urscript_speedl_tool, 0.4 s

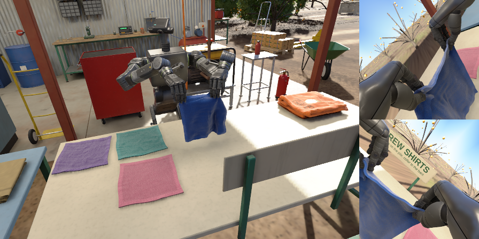R -11 422 966, 19 93 -32, 47 -38 -80, 0, tips 15 40 124, 22 51 126, 3 48 126, -13 47 122, -28 49 109. L 141 423 1006, -18 93 -34, 41 38 83, 0, tips 13 -36 124, 22 -51 126, 4 -52 127, -13 -47 122, -28 -49 109. Base. Camera 1516, -3 48 88, 100 6 0

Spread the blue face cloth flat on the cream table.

speedl(in_tool([0.018, -0.088, 0.052, -0.05, 0.00, 0.00]), a=5) # right
rq_move(255) # right
set_thumb([0.000, 0.000, 0.000]) # right
set_index([0.000, 0.000, 0.000]) # right
set_middle([0.000, 0.000, 0.000]) # right
set_ring([0.000, 0.000, 0.000]) # right
set_little([0.000, 0.000, 0.000]) # right
speedl(in_tool([0.045, 0.075, 0.058, -0.08, 0.04, 0.10]), a=5) # left
rq_move(255) # left
set_thumb([0.000, 0.000, 0.000]) # left
set_index([0.000, 0.000, 0.000]) # left
set_middle([0.000, 0.000, 0.000]) # left
set_ring([0.000, 0.000, 0.000]) # left
set_little([0.000, 0.000, 0.000]) # left
set_base([0.000, 0.000, 0.000])
